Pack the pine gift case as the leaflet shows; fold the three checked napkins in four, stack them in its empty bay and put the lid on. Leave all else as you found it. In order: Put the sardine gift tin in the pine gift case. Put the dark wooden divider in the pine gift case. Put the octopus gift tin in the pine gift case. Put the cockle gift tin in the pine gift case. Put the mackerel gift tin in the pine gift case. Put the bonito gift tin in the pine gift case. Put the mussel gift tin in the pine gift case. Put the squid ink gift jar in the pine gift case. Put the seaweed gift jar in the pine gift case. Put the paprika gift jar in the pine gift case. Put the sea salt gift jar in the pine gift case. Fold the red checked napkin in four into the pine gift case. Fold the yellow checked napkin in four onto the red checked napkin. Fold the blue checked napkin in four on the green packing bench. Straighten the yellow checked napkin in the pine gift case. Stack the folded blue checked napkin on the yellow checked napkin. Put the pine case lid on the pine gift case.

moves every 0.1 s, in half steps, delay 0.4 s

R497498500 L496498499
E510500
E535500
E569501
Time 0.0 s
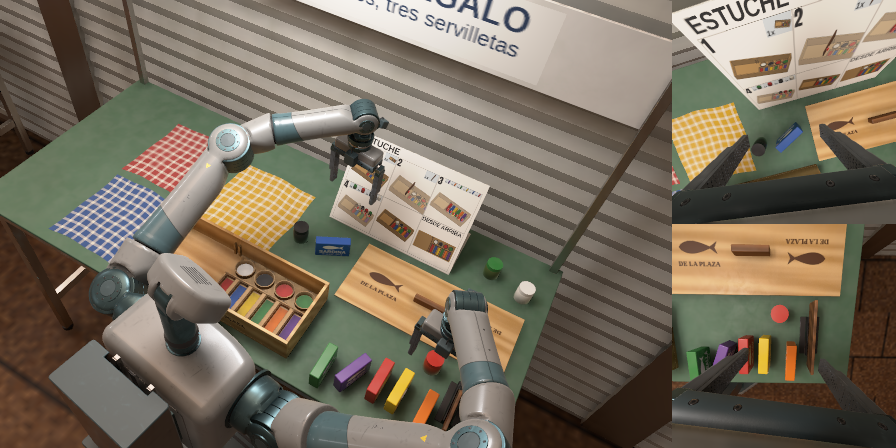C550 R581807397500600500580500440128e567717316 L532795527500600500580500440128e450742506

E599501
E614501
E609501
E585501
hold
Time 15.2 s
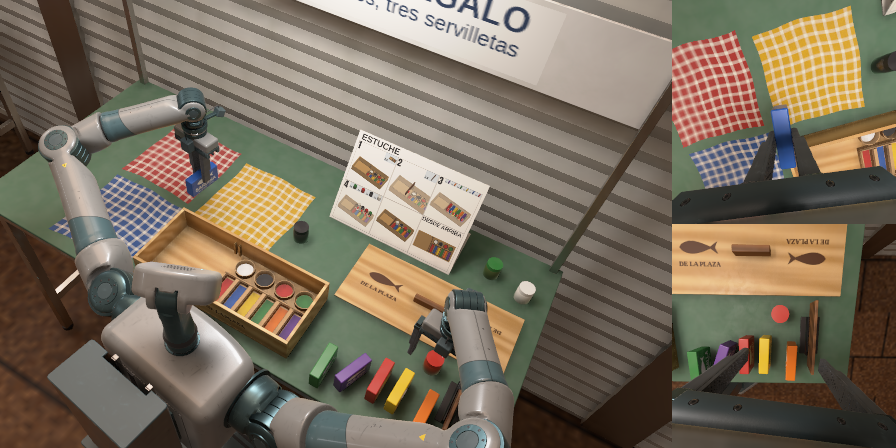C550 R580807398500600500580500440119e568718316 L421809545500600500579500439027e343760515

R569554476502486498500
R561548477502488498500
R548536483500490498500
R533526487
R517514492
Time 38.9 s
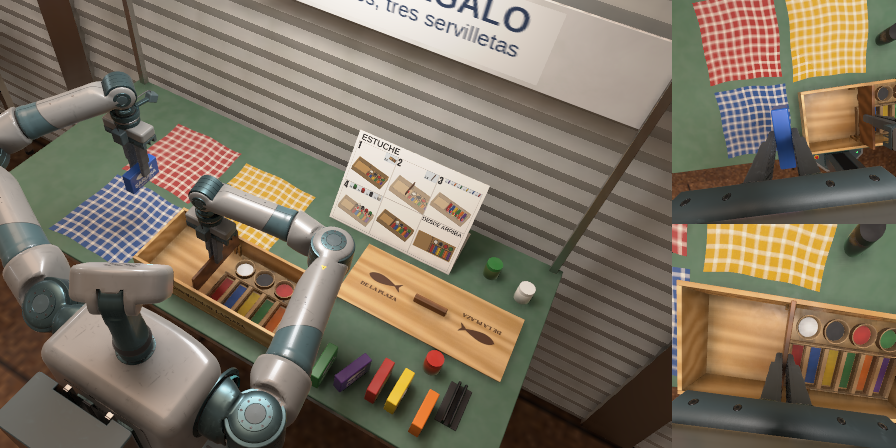C550 R438825482500600500587500451007e514761443 L385784523500600500587500451027e312735483

R502530498
R500528498
R500524498
R500516498
hold
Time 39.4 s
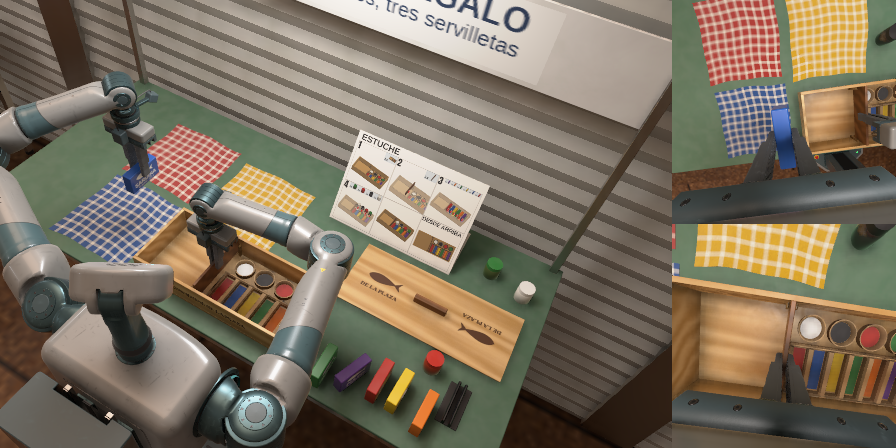C550 R438832482500600500587500451007e514764443 L385784523500600500587500451027e312735483

hold
hold
R502502496500502500515
hold
hold
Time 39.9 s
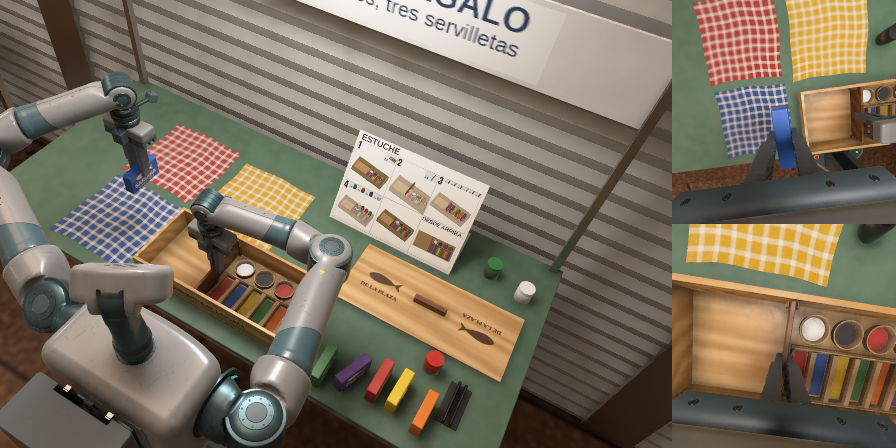C550 R438836482500600500587500451007e514767442 L385784523500600500587500451027e312735483

hold
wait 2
R500488498
R500476498
R500458498
R502442496
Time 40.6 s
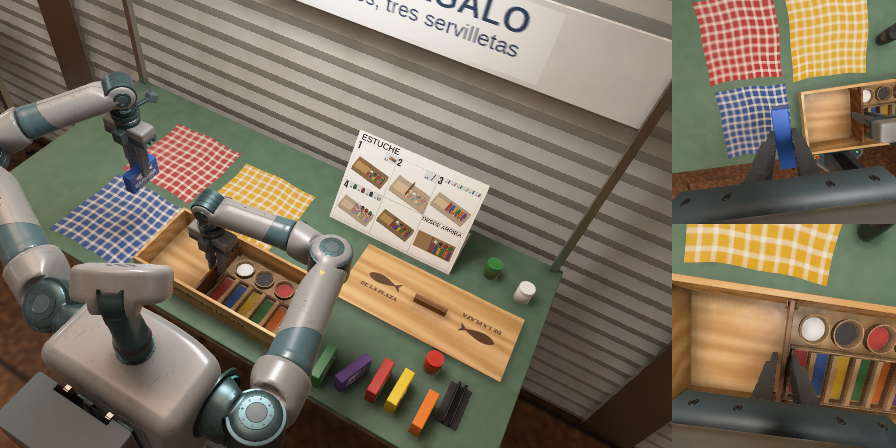C550 R439837482500600500587500451022e514767442 L385784523500600500587500451027e312735483

R504428494
R512424486500500502522
R534436472500502500500
R558456454500506500500
R580476438500508500500e584486464
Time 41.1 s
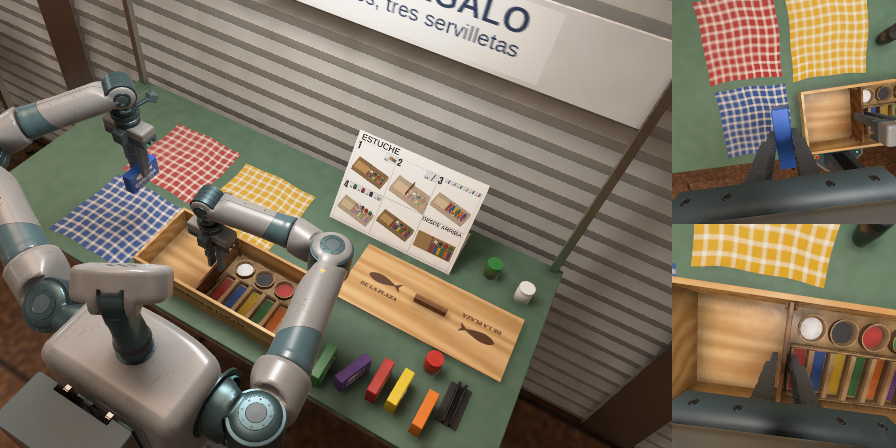C550 R438831482500600500587500451022e514764443 L385784523500600500587500451027e312735483

R592488430500510500500
R596496424498512500500
R596500422498512500500
R596500422498512500500
R596498424498510500500
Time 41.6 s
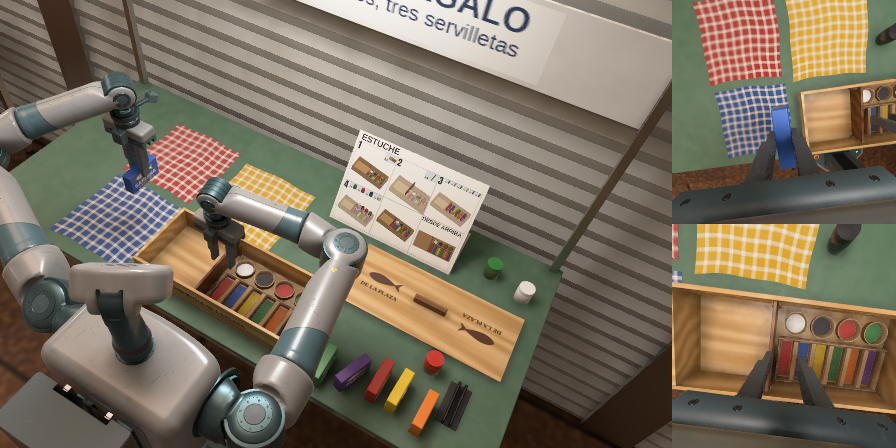C550 R446820476500600501586500448044e523758439 L385784523500600500587500451027e312735483

R598498424498510500500
R598500424498510500500
R598500422498512500500
R598500422498512500500
R598498422498510498500
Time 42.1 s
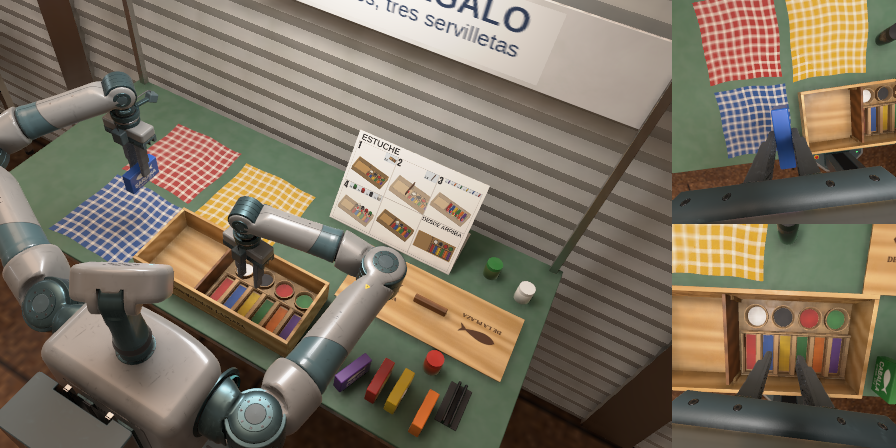C550 R466820461500600501581501442044e544759427 L385784523500600500587500451027e312735483

R598498424500510498500e580494398
R596498424500510498500
R596500424500512500500
R596500424498512500500
R598500424498512500500
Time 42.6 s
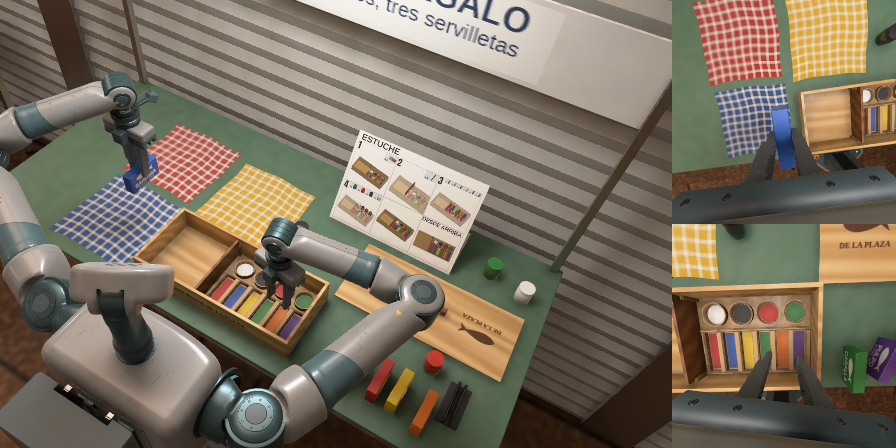C550 R484820448499600500577501436044e563760409 L385784523500600500587500451027e312735483

R598498424498510500500
R598498422500510500500
R598498422500510500500
R596502422500510498500
R588518426498510498500
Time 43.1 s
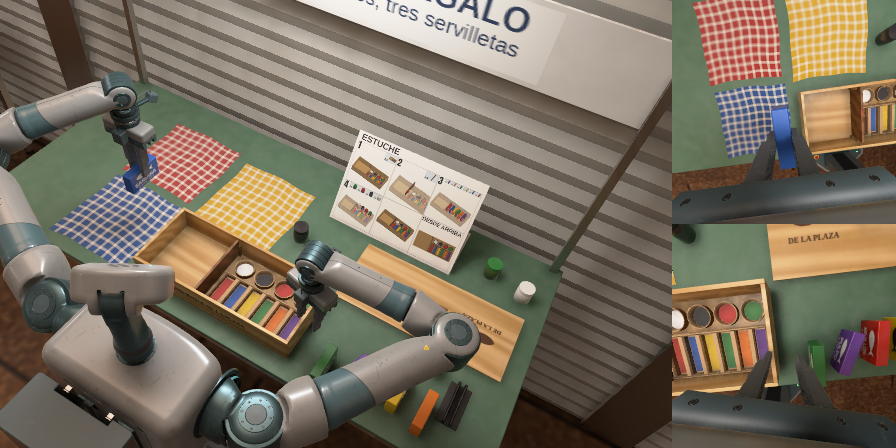C550 R506820431500600501571501430044e578759386 L385784523500600500587500451027e312735483

R578536432498508498500
R558554446
R538564462
R520568478e500526466
R508566490e500526484
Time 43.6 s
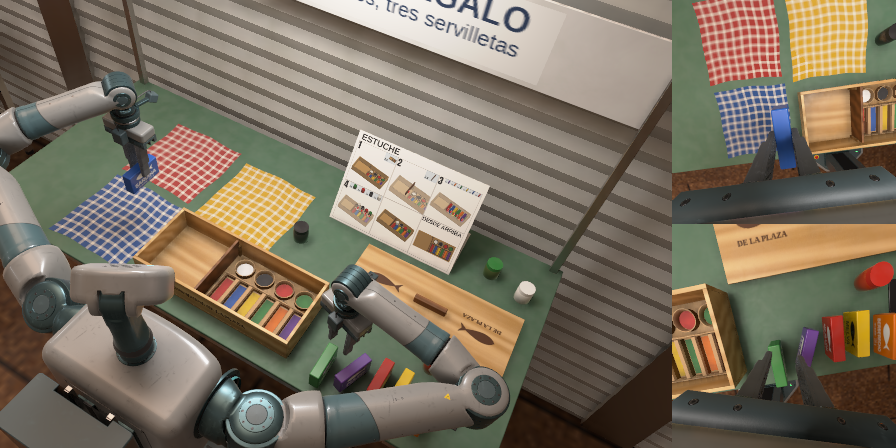C550 R526821416500600501566501425044e586760356 L385784523500600500587500451027e312735483

R502554496e498522498
R500540498e500514500
R500522498e500512500
Re500502502
hold
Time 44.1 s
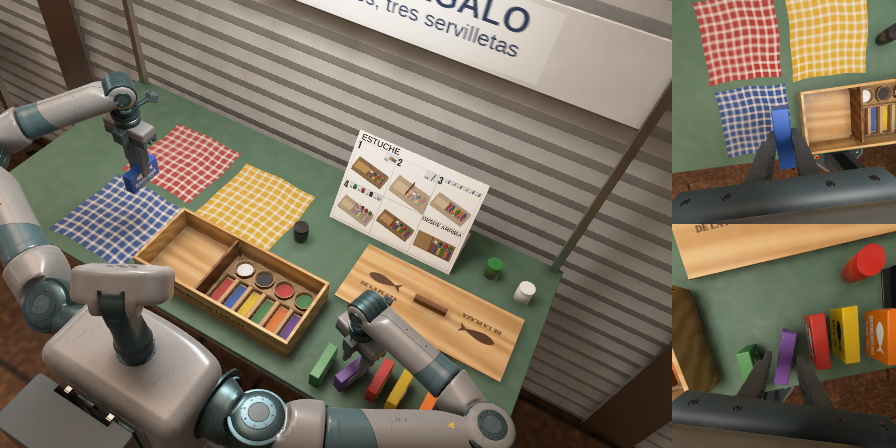C550 R534833409500600500565500424044e587765343 L385784523500600500587500451027e312735483

hold
hold
hold
hold
R498500498
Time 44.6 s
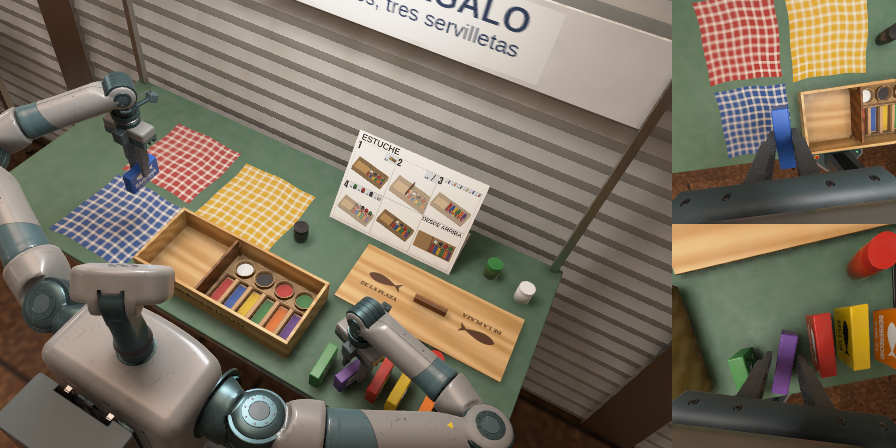C550 R534838409500600500564500424044e587767343 L385784523500600500587500451027e312735483

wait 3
R498498498500500500493
hold
hold
R500498498500500500493
hold
R500500500502500500493
hold
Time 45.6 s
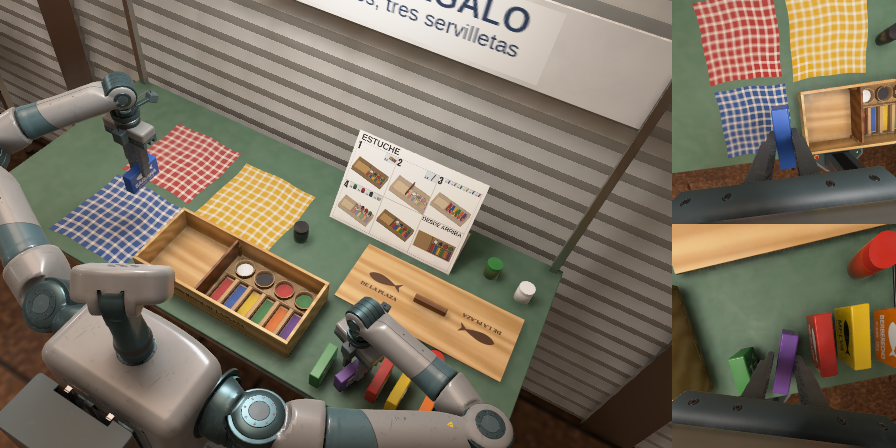C550 R534839409500600500565500424037e587767343 L385784523500600500587500451027e312735483

hold
R500498498
R500498498500500500493
hold
hold
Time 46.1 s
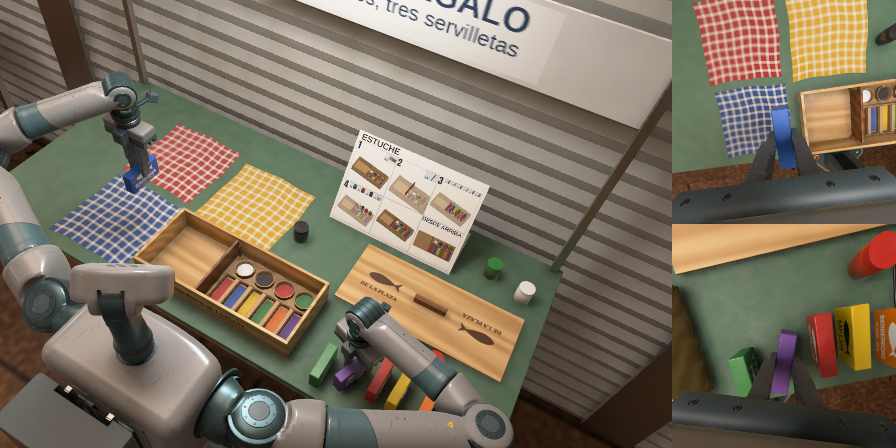C550 R534839409500600500565500424027e587767343 L385784523500600500587500451027e312735483

hold
R500490498
R500478498
R500458498
R500440498
R500416498
R496402500
R484396510500498500500
R466404524500492500500
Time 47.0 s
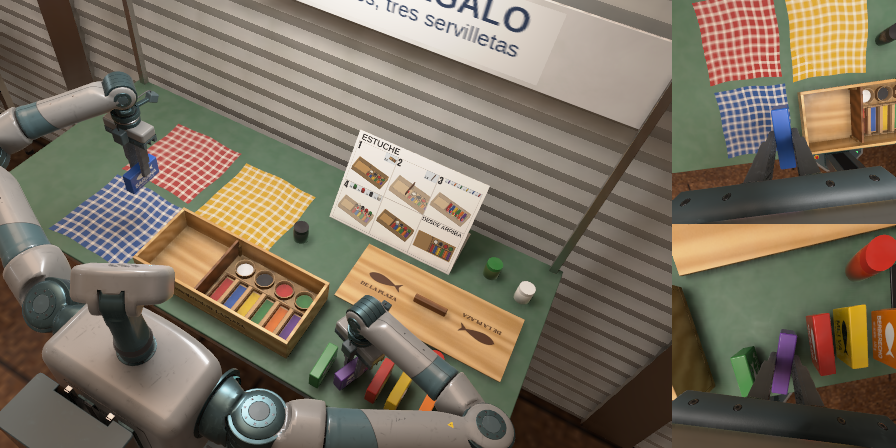C550 R534836409500600500565500424027e587766343 L385784523500600500587500451027e312735483

R442432542500486500500
R422462558498480500500
R408486568500478500500e476486642
R402496572500476500500
R402498572500476502500
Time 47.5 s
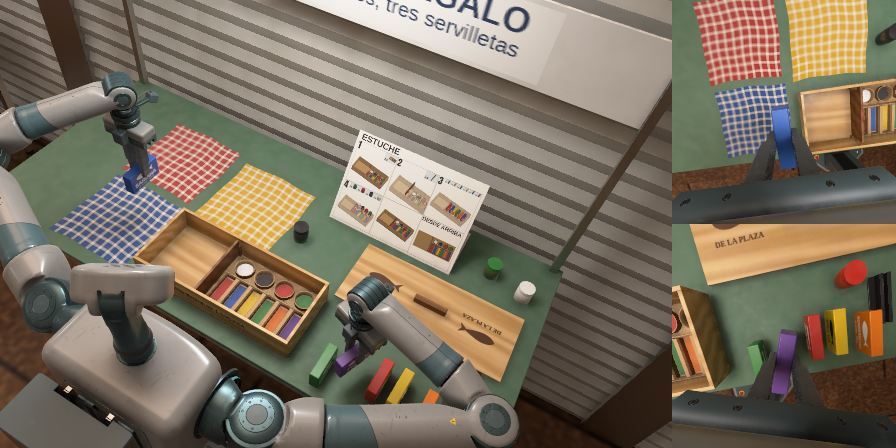C550 R532818411500600501565500424027e587758346 L385784523500600500587500451027e312735483

R402496572500476502500
R402498570502478502500
R404498570502478500500
R412504564502478500500
R424510556502480500500
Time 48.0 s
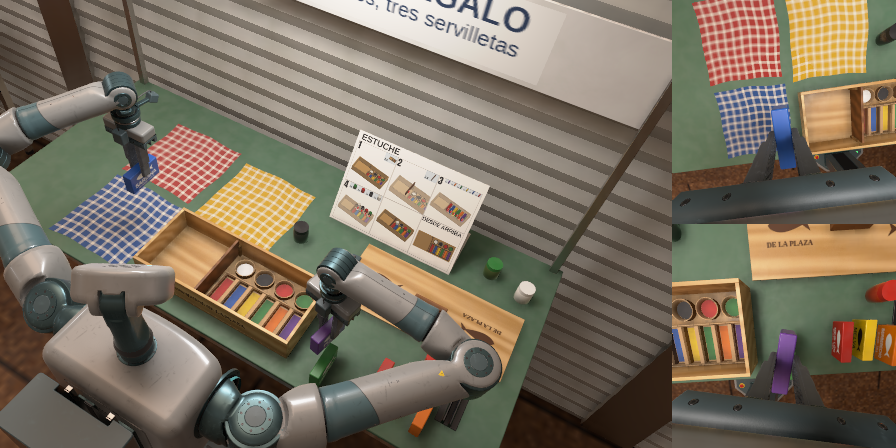C550 R515813424500600500576499435027e582755374 L385784524500600500587500451027e312735483

R448530538502486502500
R470548520
R488560506
R498562498
R500552498
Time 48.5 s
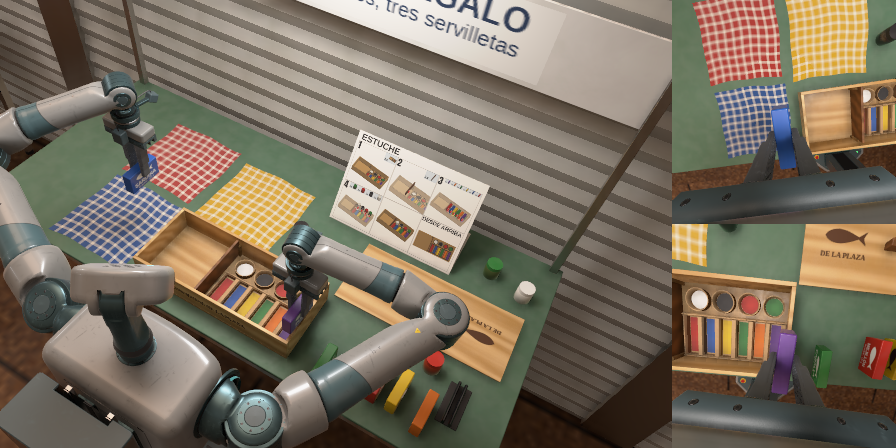C550 R496814438500600499585499448027e570755399 L385784524500600500587500451027e312735483

R500540496
hold
hold
hold
hold
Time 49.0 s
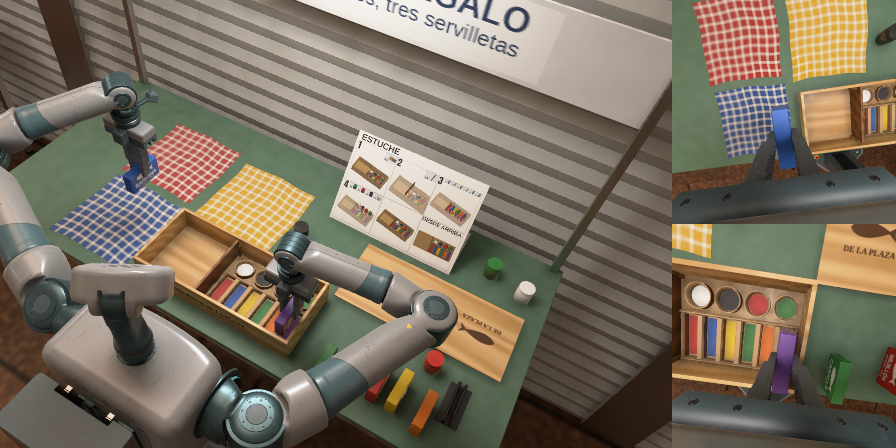C550 R492825441499600500587500451027e568763403 L385784523500600500587500451027e312735483

hold
R500498498
R500502498
R500508496
R500516494
R500522494
R500526496
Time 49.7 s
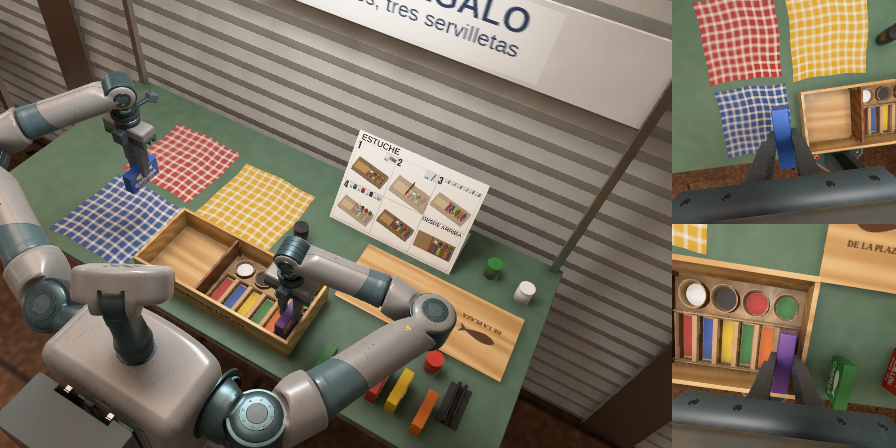C550 R492828441499600500587501451027e568765403 L385784523500600500587500451027e312735483

R500526496
R500526496
R500522498
R500518498
hold
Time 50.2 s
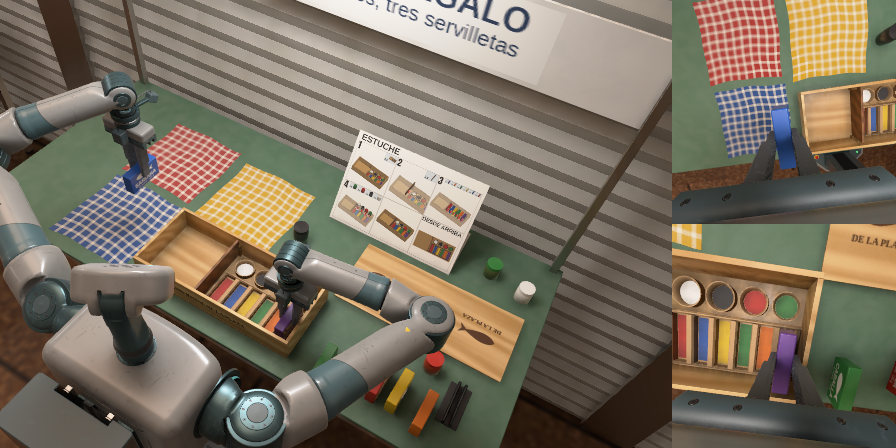C550 R492832441500600500587500451027e568767403 L385784523500600500587500451027e312735483

hold
hold
hold
R500498498500500500510
R500498498500500500505
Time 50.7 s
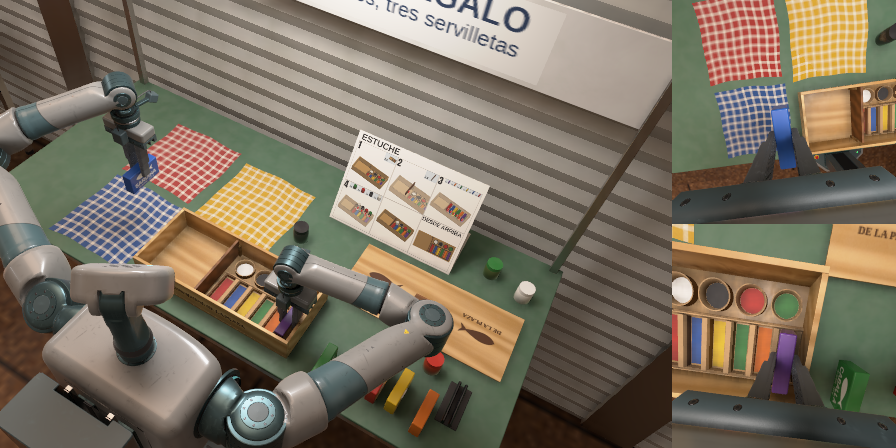C550 R492836441500600500587500451027e567771402 L385784523500600500587500451027e312735483

hold
hold
hold
hold
R500490496
R500478496
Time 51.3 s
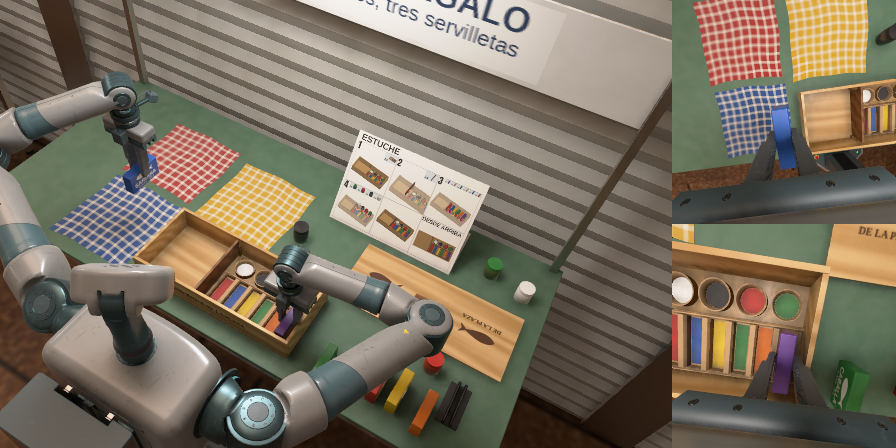C550 R491836441500600500587500451032e567771403 L385784523500600500587500451027e312735483

R500458498
R502442496500500500512e500456504
R506426494
R518422486
R542438470
R568460454500502500500
R588480442
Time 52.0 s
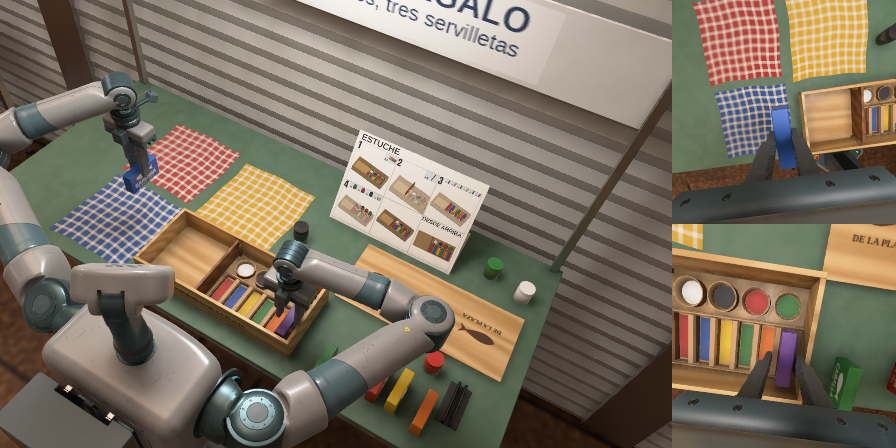C550 R491831441499600500587501451043e567767403 L385784523500600500587500451027e312735483

R598492434
R602496430
R604498430
R604500428
R606500430500502498500
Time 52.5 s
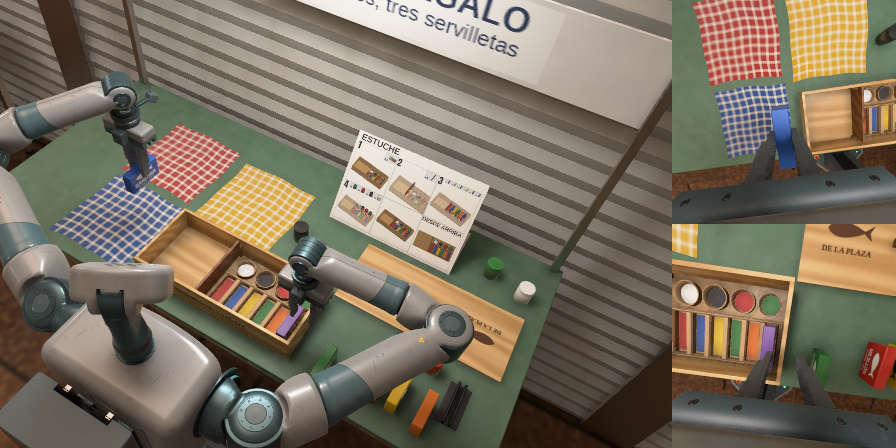C550 R503820434500600500587500450044e574759393 L385784523500600500587500451027e312735483

R606500428
R606498430
R604498430
R604498430500502500500
R604500430e496490368
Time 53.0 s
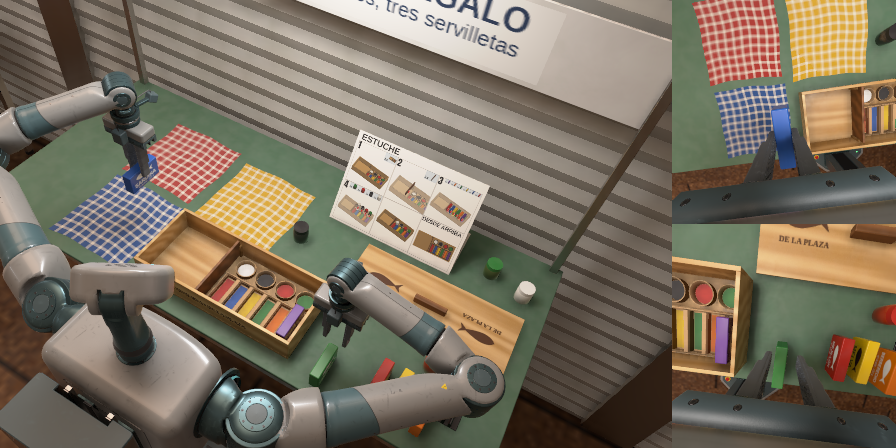C550 R524820420500600500587501450044e585760365 L385784523500600500587500451027e312735483

R604500430
R604498430500502498500
R604498430
R604498430
R602502430498502498500
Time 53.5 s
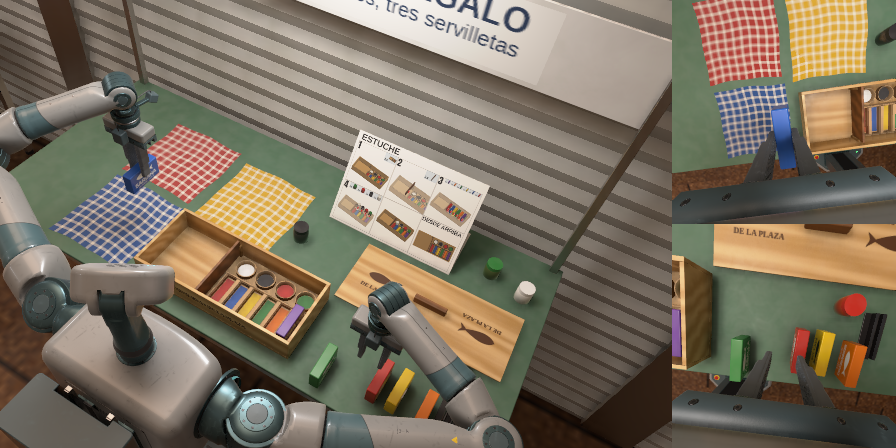C550 R546820407499600501586501449044e587760335 L385784523500600500587500451027e312735483

R596514432
R586532434
R564550446
R542564458
R520568476
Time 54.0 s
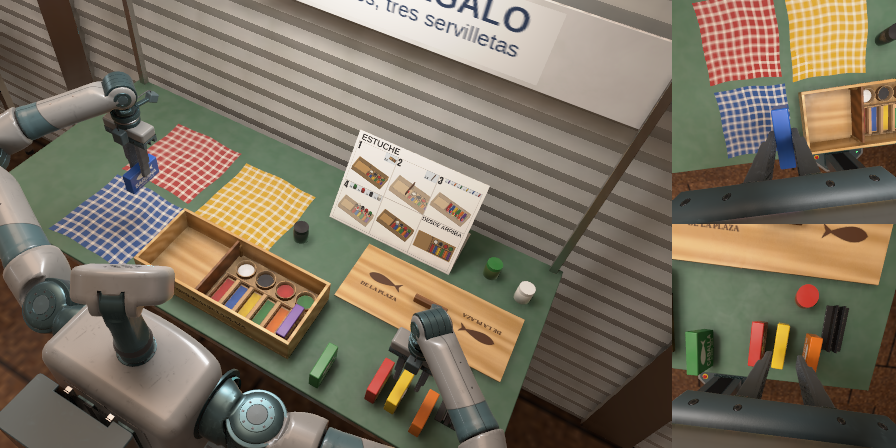C550 R567820393500600500586501448044e583758311 L385784523500600500587500451027e312735483

R508568486
R502554496
R500540498
R498522498
hold
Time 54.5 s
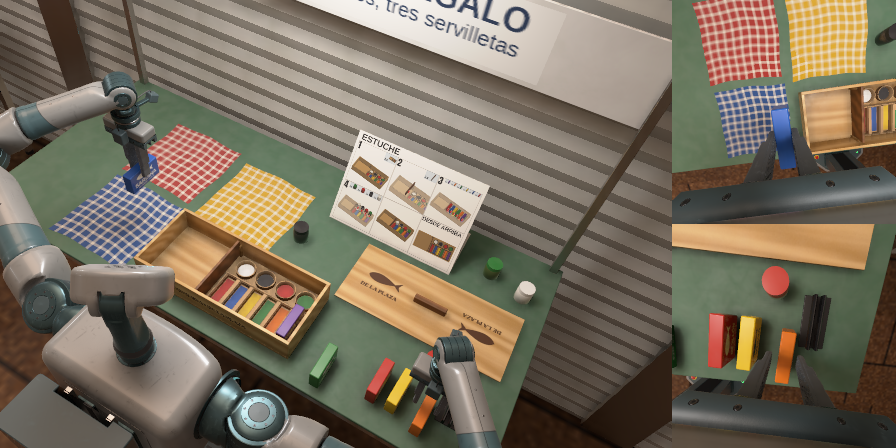C550 R578832384500600500585500448044e579759299 L385784523500600500587500451027e312735483

hold
hold
R498498498502500500493
hold
R498498498500500500493
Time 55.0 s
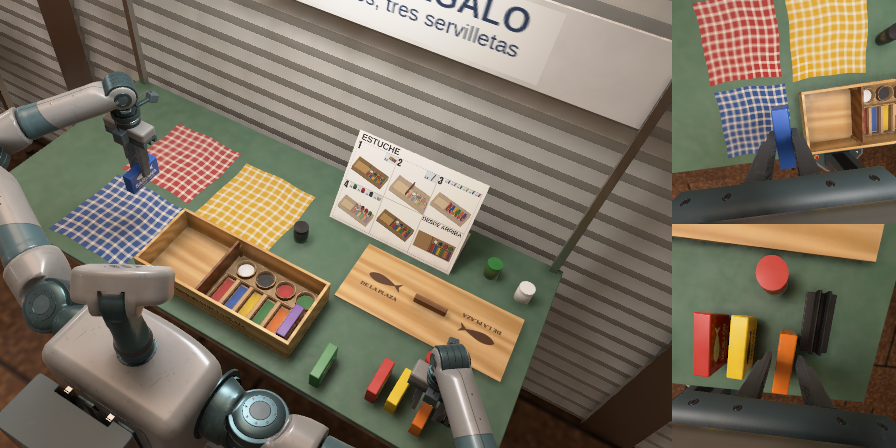C550 R578838384500600500585500448044e579760299 L385784523500600500587500451027e312735483

hold
R498500500500500500493
hold
R500500500500500500493
hold
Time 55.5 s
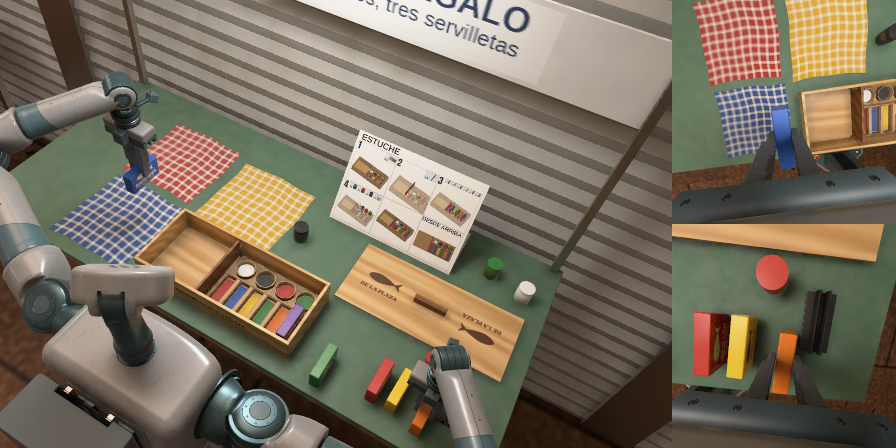C550 R578838384500600500585500448030e579760299 L385784523500600500587500451027e312735483

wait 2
R500490500
R500478500
R498458498
R498438498
R498416498
R496400500
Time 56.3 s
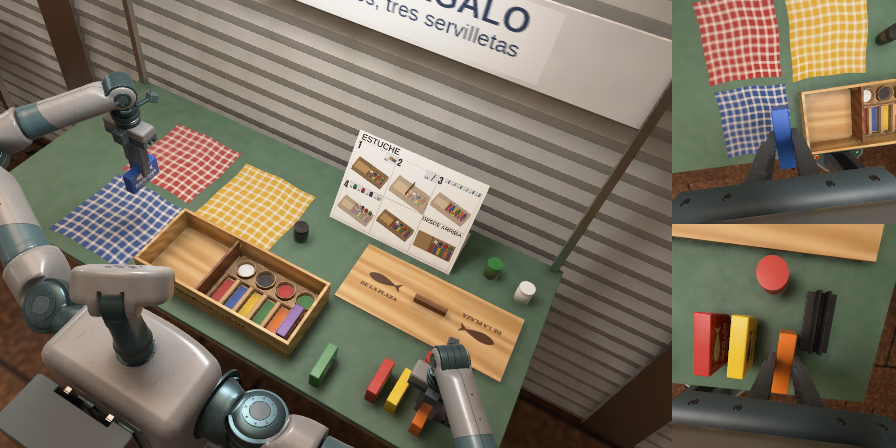C550 R578838384500600500585500448027e579760299 L385784523500600500587500451027e312735483

R480396510
R460406524
R434434542e522492558
R414464554e528492574 Le504496502
R402486562
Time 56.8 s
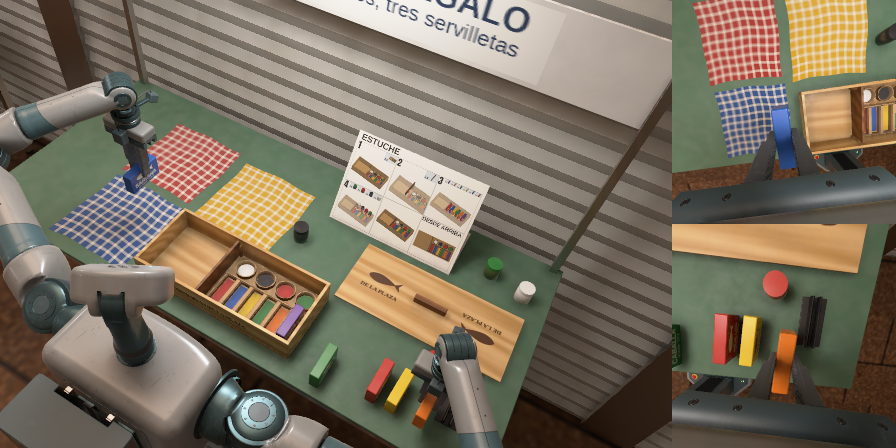C550 R578824384500600500585500448027e579759299 L385784523500600500587500451027e312735483

R398494566500498502500
R396496566
R396498566
R396498566
R396498566502498500500e512498630
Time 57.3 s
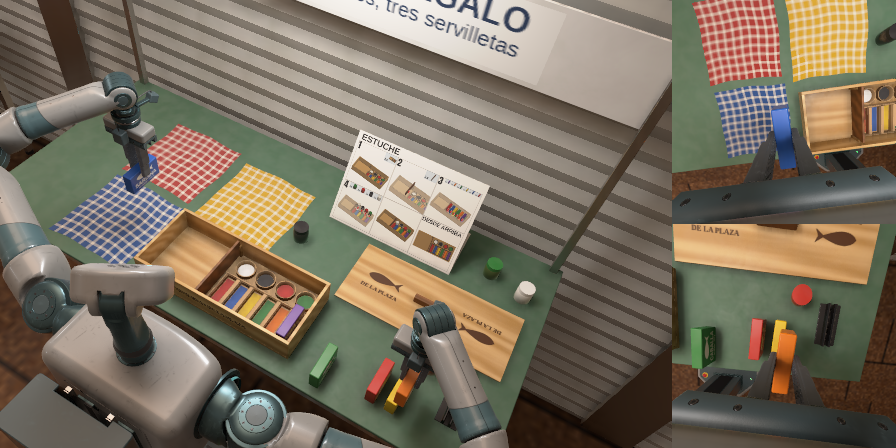C550 R564813394501600500585499448027e583757310 L385784523500600500587500451027e312735483

R394498566e506494636
R396498566e498490640
R396498566
R396498566500498502500
R396496564
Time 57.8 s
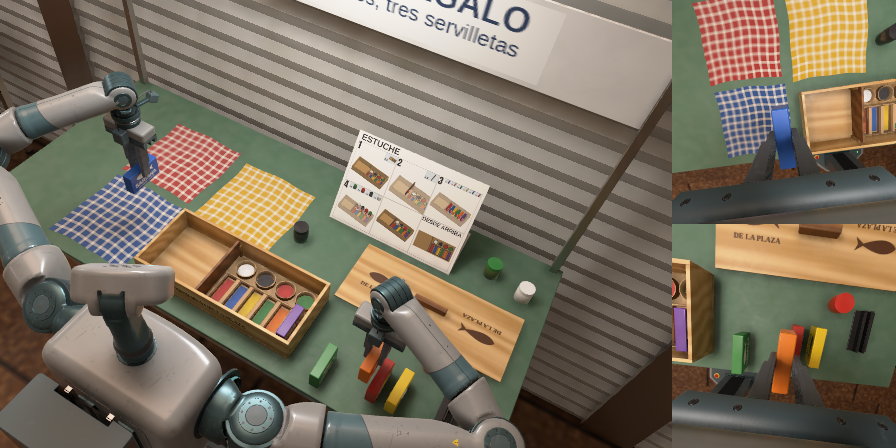C550 R545813406500600500586500449027e587757334 L385784523500600500587500451027e312735483

R396496564
R398498564
R398498566
R398498566
R396498566502498500500
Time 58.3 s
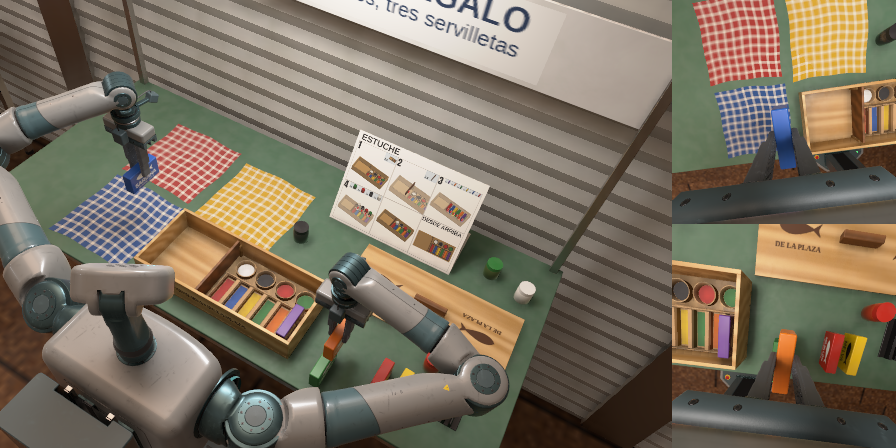C550 R521813421500600500586500450027e585756363 L385784523500600500587500451027e312735483

R396498564
R398498564
R406502558e430498600
R420510550e436498582
R444528534
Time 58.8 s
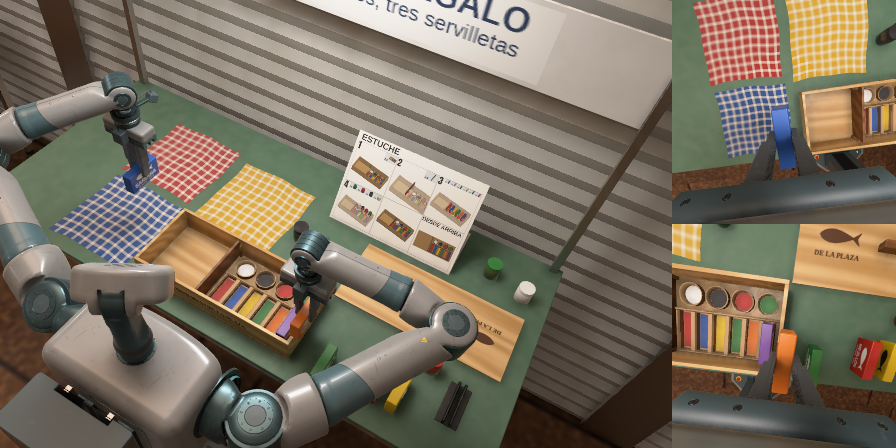C550 R502813434500600499586499450027e575755392 L385784523500600500587500451027e312735483

R468548520
R486560506
R496562500
R500552498
R500538498
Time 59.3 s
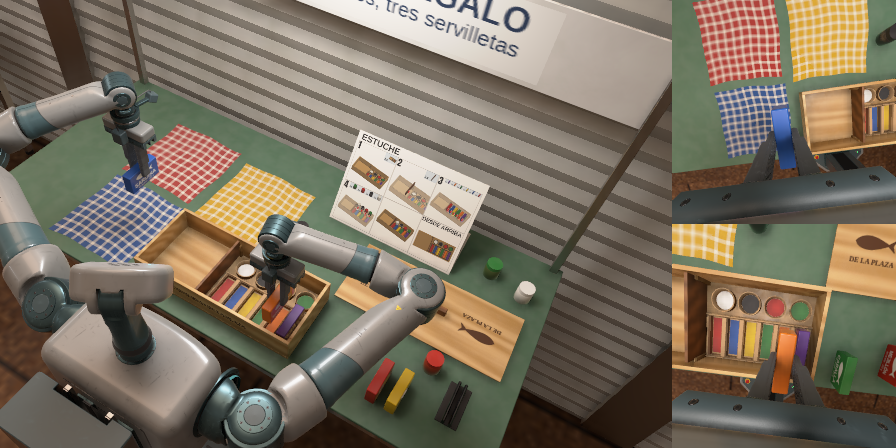C550 R483816446501600500587499450027e561754412 L385784523500600500587500451027e312735483

R500522496
hold
hold
hold
hold
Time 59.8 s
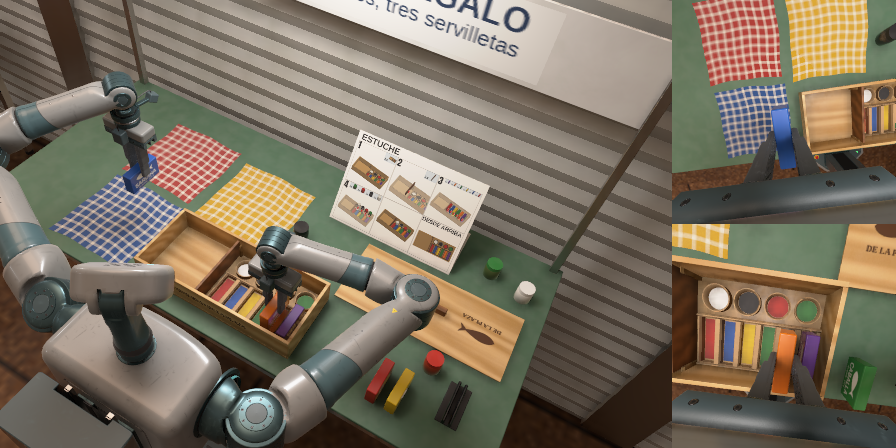C550 R482827447500600500587500450027e559762413 L385784523500600500587500451027e312735483

hold
R500506498
R500512496
R500520496
R502524496
R502526496
R502526496
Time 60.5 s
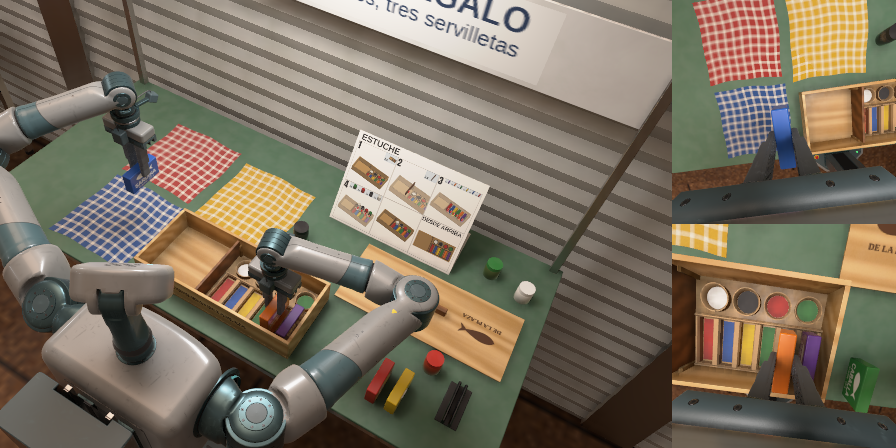C550 R482829447500600500587500450027e559763413 L385784523500600500587500451027e312735483

R500522498
R500528498
R500530498
hold
hold
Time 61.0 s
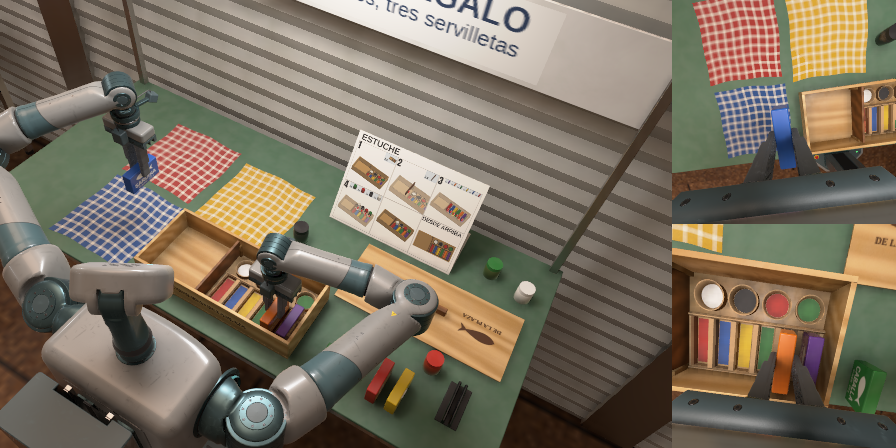C550 R482833446500600500587500451027e560766413 L385784523500600500587500451027e312734483

R496498498502500502500
hold
hold
hold
R496498500502500502510
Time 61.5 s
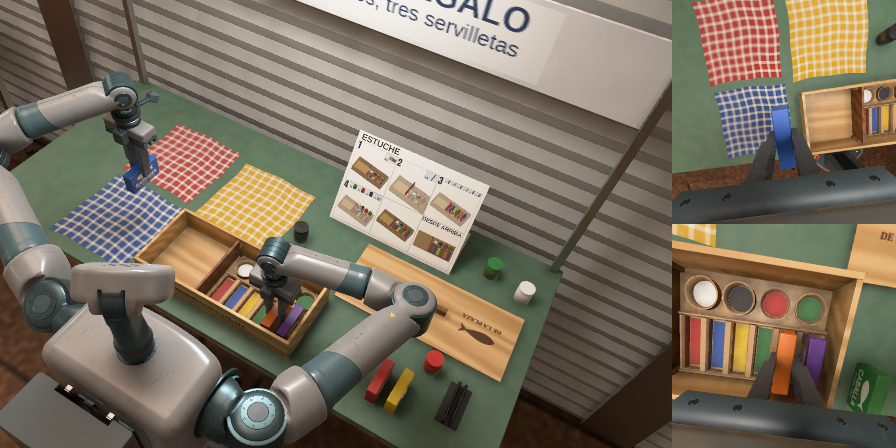C550 R482837446501600499587499451027e559769413 L385784524500600500587500451027e312735483

R496498500502500502506
R498500498500500502500
hold
hold
hold
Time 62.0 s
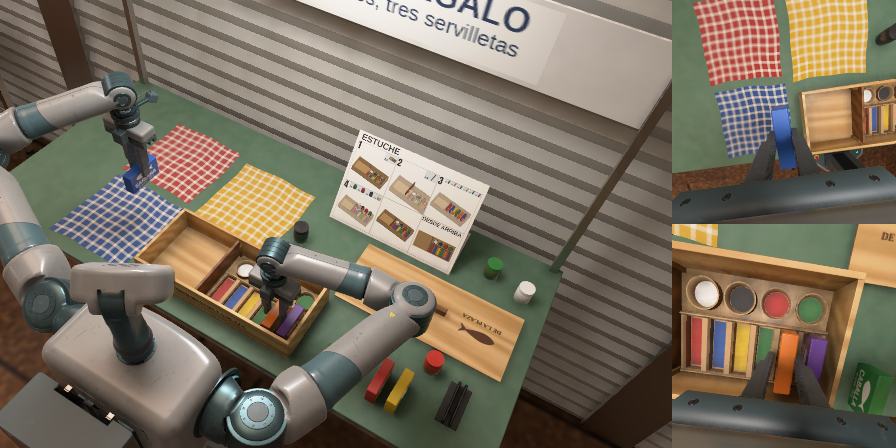C550 R482837447501600500587499451037e559769413 L385784523500600500587500451027e312735483

hold
R500490498
R500478498
R500460498
R502444496
R504430494
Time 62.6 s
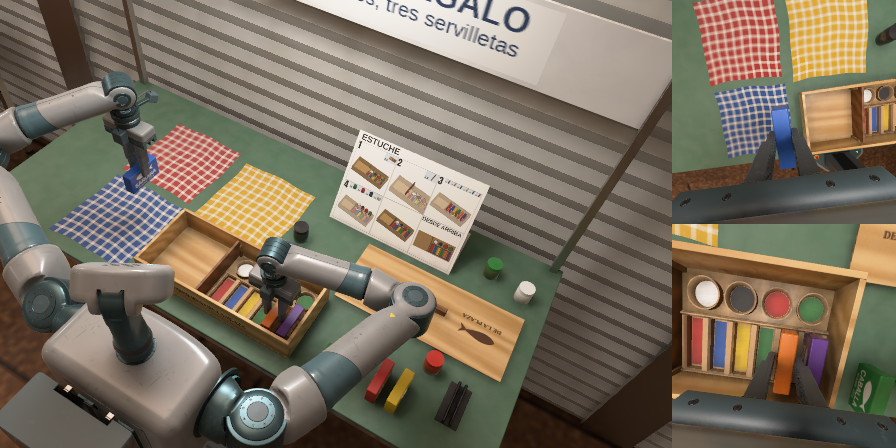C550 R482837447500600500587500451033e559769413 L385784523500600500587500451027e312735483

R512424488500500500511
R530436474
R554454456
R574476440
R588488432
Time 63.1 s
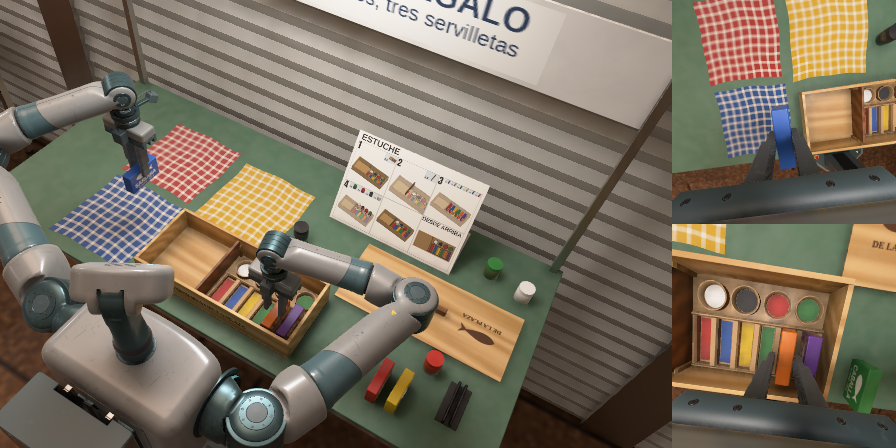C550 R482829446500600500587500451033e560764413 L385784523500600500587500451027e312735483

R592496426
R594500424500500500500
R592502424
R588506422
R572522420
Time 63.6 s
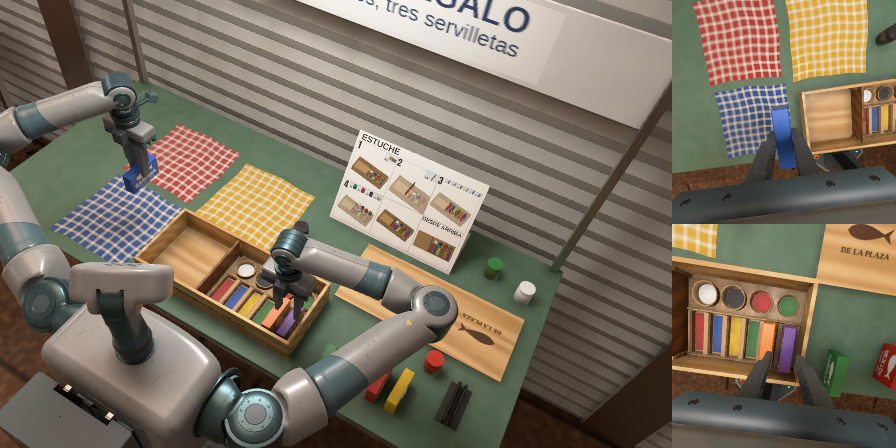C550 R490820440500600500587500451044e569758402 L385784523500600500587500451027e312735483

R552540418e534518396
R530556428
R516560444
R506564466
R502562482
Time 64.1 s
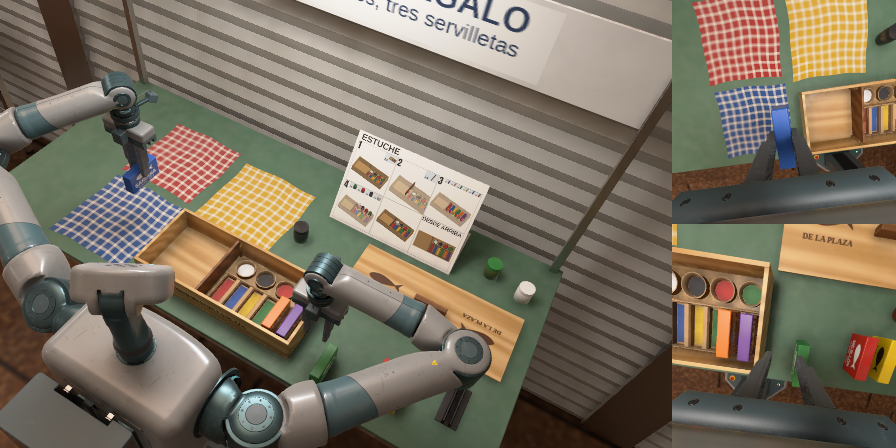C550 R511821424500600501587501451044e582760376 L385784523500600500587500451027e312735483

R500552492
R500538496
hold
hold
R500502498
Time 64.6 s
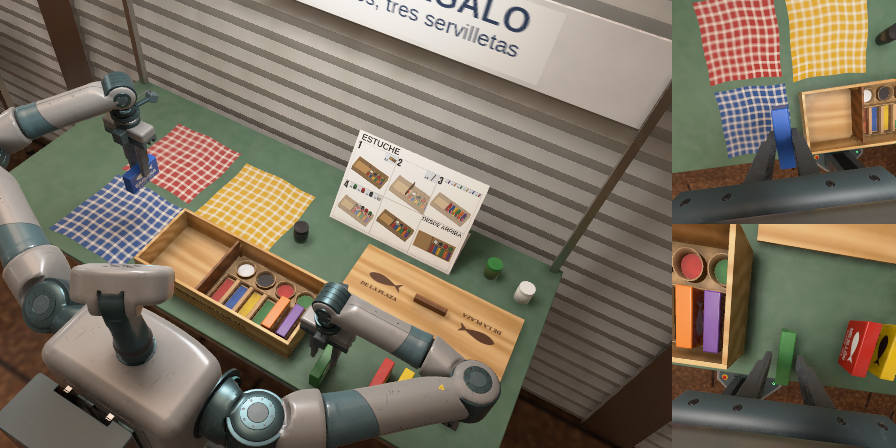C550 R515833413500600500587500451044e585767365 L385784523500600500587500451027e312735483

hold
hold
hold
R500498498500498500493
hold
